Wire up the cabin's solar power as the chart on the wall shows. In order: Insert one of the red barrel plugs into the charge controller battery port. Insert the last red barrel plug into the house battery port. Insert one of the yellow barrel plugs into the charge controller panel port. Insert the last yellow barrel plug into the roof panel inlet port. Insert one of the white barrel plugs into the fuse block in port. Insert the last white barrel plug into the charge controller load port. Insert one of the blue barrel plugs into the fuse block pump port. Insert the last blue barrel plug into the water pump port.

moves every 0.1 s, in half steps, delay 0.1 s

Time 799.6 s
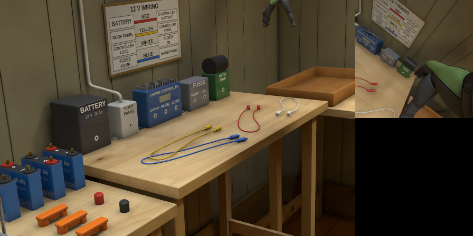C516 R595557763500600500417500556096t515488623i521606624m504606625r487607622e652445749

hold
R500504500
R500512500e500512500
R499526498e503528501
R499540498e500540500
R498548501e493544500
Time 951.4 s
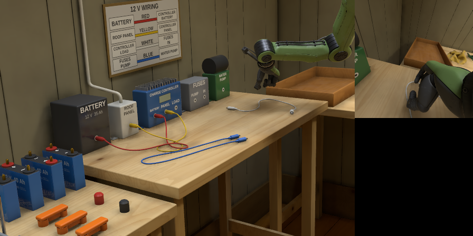C516 R576621760471593522565502576012t517528606i517567608m507543574r490540566e646580740

R488502471
hold
hold
hold
B500500501
B500500511
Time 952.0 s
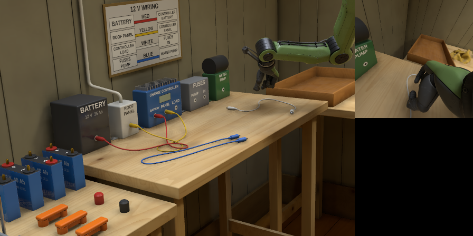C516 R575621756470594518563505578012t517528606i517567608m507543574r490540566e646582738

B500500528
R497498497 B500500546
B500500555
B500500553
R500500500 B500500540
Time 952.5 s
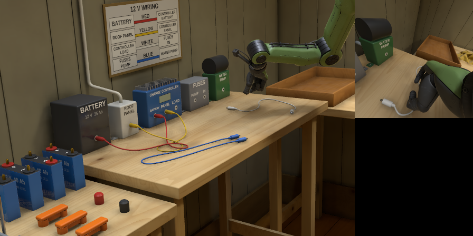C516 R558621740467594513550505587012t517528606i517567608m507543574r490540566e631582733

B500500521
hold
R501500502
hold
hold
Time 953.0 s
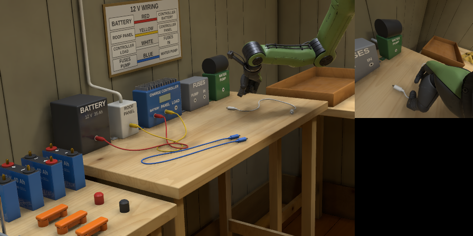C516 R555621736467594512547505588012t517528606i517567608m507543574r490540566e628582731

R502500499
hold
R500500500
hold
hold
R487514510498502497500
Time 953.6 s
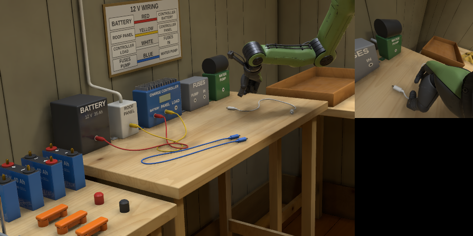C516 R555621736467594512547505588012t517528606i517567608m507543574r490540566e628582732

R472528520498504492500
R462538526495506487500
R460540527494508485500
R467542523493506488500
R476540518493502492500
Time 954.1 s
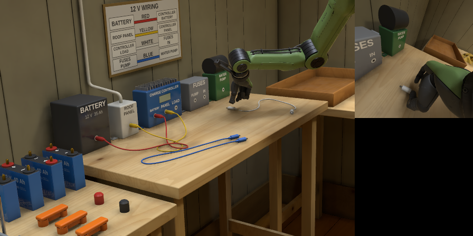C516 R547631742478597509552504585012t517528606i517567608m507543574r490540566e618583726

R488534511495500496500
R497526504497500499500
R500514500
R500504500
hold
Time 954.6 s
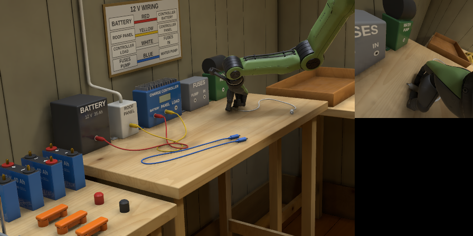C516 R545637743480598507552505585012t517528606i518567607m507543574r490540566e615583724

Rt500504500i500496500
Rt500505500i500495500
hold
Ri500495500
Rt500501500i500495500
Rt500502500
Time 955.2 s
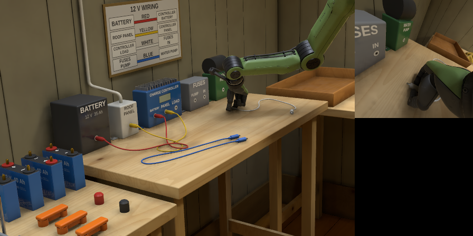C516 R545637744479598507552505585004t517533606i518560608m507543574r490540566e615583724

Rt500498500i500500501
Rt501508495i501492495m500500499r500500498
Rt503518489i504483489m500500497r500500497
Rt503525484i505478483m500500497r500500497
Rt503522486i505479485m500500497r500500497
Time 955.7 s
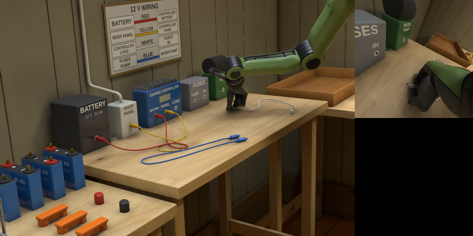C516 R545637744480598507552505585000t518535605i519557606m507543572r490540564e615583724

Rt503523486i505478485m500500497r500500497
Rm500500497r500500497
Ri505477483m500500497r500500497
hold
R500496500t503523485m500500497r500501498
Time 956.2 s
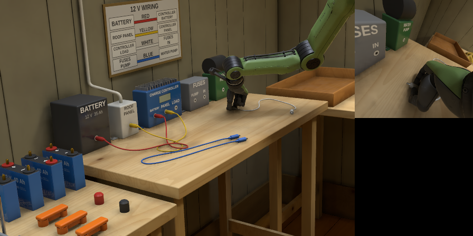C516 R545637744479598507552505585000t518536605i519557607m507543567r490540559e615583724

R500474500502502499500
R494452506504504500500
R469444526504512500500m500501498r500501498
R445452549502520499500
R432478558496518500500
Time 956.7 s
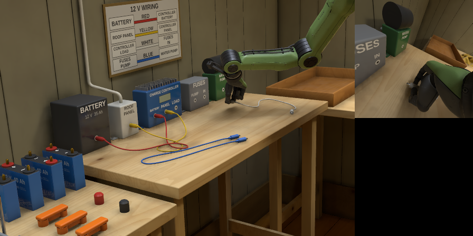C516 R541628747480597511557503582000t517536605i519557607m507544564r490542556e607578725

R434506555492512502500
R452514541491506505500
R467512527494502506500
R484508513
R496502505
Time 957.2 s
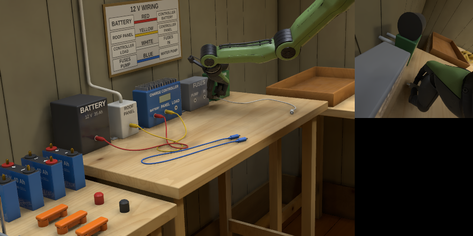C516 R527629758479598506564509576000t517536605i519557607m507544563r490542556e594571722

hold
hold
R495500503498500501500
R489500509
R487498510497500502500
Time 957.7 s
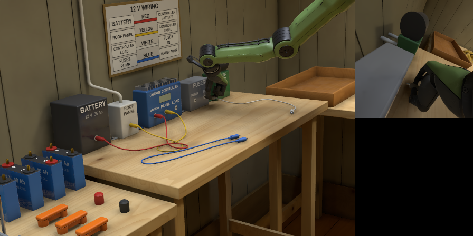C516 R526629760478597505564510577000t517536605i519557607m507544563r490542556e592570722

R489498509
R490498506498500501500
R490498506498500501500
R489498504497500502500
R487498505
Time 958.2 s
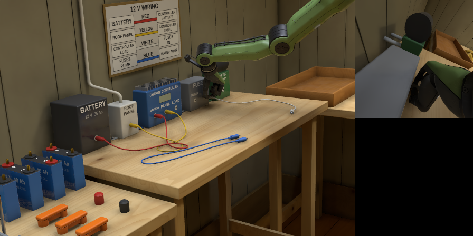C516 R524629761477597503564513576000t516536605i519557607m507544563r490542556e589567721

R489498504499500503500
R490498503
hold
hold
R482496505497498502500t506522485i506476481m500501499r500501500
R474496507496498505500
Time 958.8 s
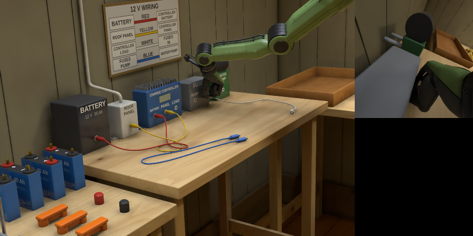C516 R523629761477597502564514576000t516537605i519558607m507544563r490542556e587566721

R469494510494500506500t505522484i505477482
R468494509494500506500
hold
hold
R484494504501496502500
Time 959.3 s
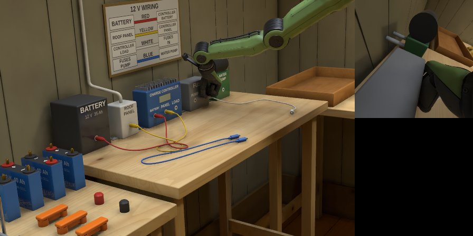C516 R521629763475597499565518574000t512538604i519559608m507545562r490543556e584562720

R492496502504496500500
R500498500
R503500498503498498500
R503500498
hold
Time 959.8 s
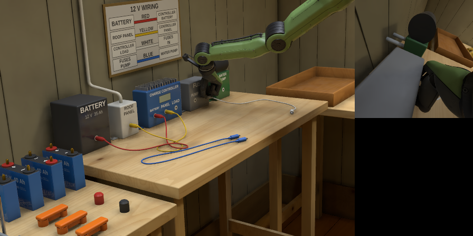C516 R522629762476597502564515575000t515537604i519558607m507545562r490543556e587565721

hold
R500500500t504517490i503481488
Rt501506497i501493497
Rt500499500i500501500
Rt501498500i500502500
R501500497t501497500i500502499
Rt500496500i499503500
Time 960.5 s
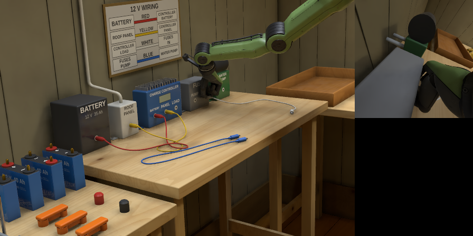C516 R522629762476597502564514576003t514535605i519561608m507545562r490543556e587565721

Rt501493502i498505500m500499505r500498504
Rt502495501m500499506r500497506
R500500500m500500506r500498507
Rt502500500m500500506r500500506
R502496499t501499501i500501500m500499505r500500504
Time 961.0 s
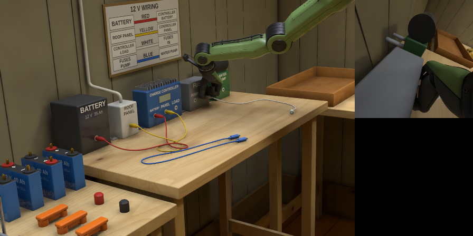C516 R522629762476597502564514576012t516528606i517566608m507545569r490540563e587565721

R509480495503500496500m500499504
R519464494507500496500
R536460491514500497500
R556466490520500498500
R575476491525496504500
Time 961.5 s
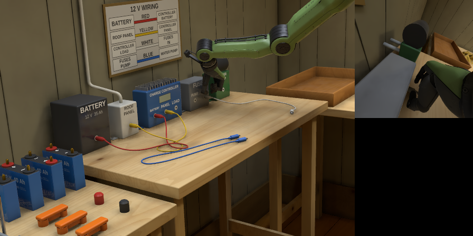C516 R527622761478597509564507576013t517527607i517567608m507543574r490540566e597571726

R589486492530490509500
R600496490527476508500
R604500493526464506500
R602504494522456502500
R597506494517452493500
